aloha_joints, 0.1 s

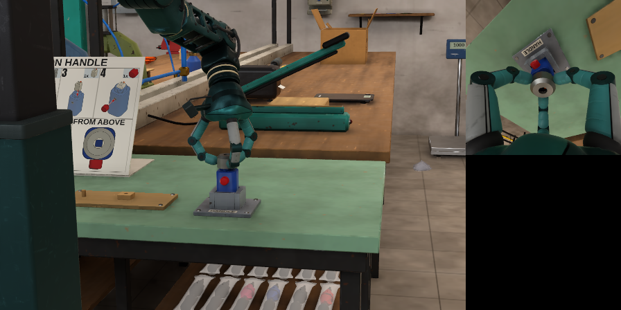R joints 11 43 30 -26 -102 -40, 507 -134 85, 1 0 -100, 86 51 1, 38, tips 0 -28 135, 23 13 136, -23 13 136. Torso joints 802. Base. Camera -844 -527 393, 94 27 -20, 27 -96 -2
[0.197, 0.745, 0.517, -0.455, -1.788, -0.706, 0.26, 0.000, -0.028, 0.135, 0.023, 0.013, 0.136, -0.023, 0.013, 0.136, 0.802, 0.000, 0.000, 0.000]

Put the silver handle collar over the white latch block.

[0.198, 0.743, 0.522, -0.454, -1.790, -0.709, 0.30, 0.000, -0.031, 0.135, 0.026, 0.014, 0.136, -0.026, 0.014, 0.136, 0.802, 0.000, 0.000, -0.001]
